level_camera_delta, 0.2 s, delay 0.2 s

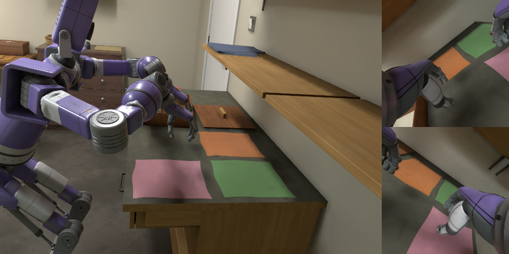R 6 466 1044, 2 100 0, 100 -2 10, 47, tips 15 16 124, 21 78 125, 4 78 125, -12 78 122. L -12 464 1235, 1 100 0, -100 2 -10, 47, tips 15 -16 124, 21 -78 125, 4 -78 125, -13 -78 122. Base. Camera 585, 4 38 92, 100 -9 0

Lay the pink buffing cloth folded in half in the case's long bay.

R494506422499498501502t500500500i500502500m500501500r500501500 L490507421500499500502t500500500i500498500m500499500r500499500 B500500500
